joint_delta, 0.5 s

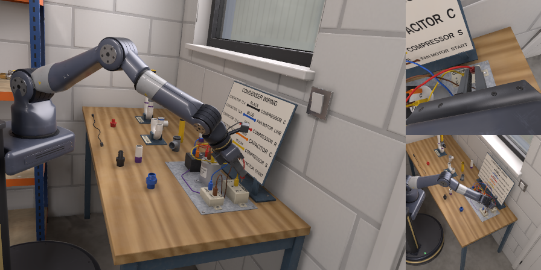R joints 89 70 40 38 45 -64, 168 -745 113, 44 -47 -76, -73 -69 0, 11. Torso joints 500. Base. Camera -786 -927 517, 90 31 -30, 36 -93 12

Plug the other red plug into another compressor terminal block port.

R498521494509487489489 B500500500
